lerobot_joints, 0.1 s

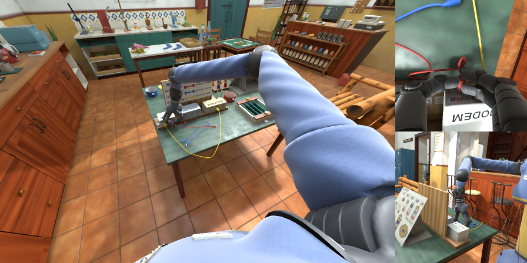R joints 94 21 -110 79 -63 16 47, 872 -17 47, -5 22 -97, -24 95 22, 2, tips 0 -15 158, 15 9 160, -15 12 159. Torso joints 649. Base. Camera 137 -23 706, 67 -17 -72, -24 -97 0
{"j1.pos": 94.3, "j2.pos": 20.8, "j3.pos": -109.8, "j4.pos": 79.4, "j5.pos": -63.0, "j6.pos": 15.7, "j7.pos": 46.9, "grip.pos": 1, "thumb_x.pos": 0.0, "thumb_y.pos": -14.6, "thumb_z.pos": 158.0, "index_x.pos": 15.2, "index_y.pos": 8.5, "index_z.pos": 160.2, "middle_x.pos": -15.2, "middle_y.pos": 11.5, "middle_z.pos": 159.2, "t1.pos": 649.2, "forward.pos": 0.0, "left.pos": 0.0, "turn_left.pos": 0.0}

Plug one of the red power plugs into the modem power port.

{"j1.pos": 94.3, "j2.pos": 20.8, "j3.pos": -109.8, "j4.pos": 79.5, "j5.pos": -63.0, "j6.pos": 15.7, "j7.pos": 46.9, "grip.pos": 15, "thumb_x.pos": 0.0, "thumb_y.pos": -24.6, "thumb_z.pos": 160.0, "index_x.pos": 15.2, "index_y.pos": 23.5, "index_z.pos": 160.2, "middle_x.pos": -15.2, "middle_y.pos": 22.5, "middle_z.pos": 160.2, "t1.pos": 649.1, "forward.pos": 0.0, "left.pos": 0.0, "turn_left.pos": 0.0}
